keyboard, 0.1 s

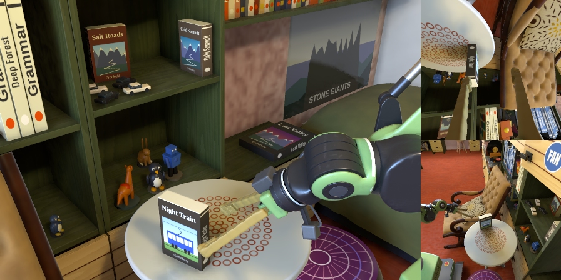R 5 476 588, -66 69 31, -36 8 -93, 96. Camera 1300, -1 45 89, 100 1 0

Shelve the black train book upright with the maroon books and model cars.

> d4 f3 w11 e2 j2
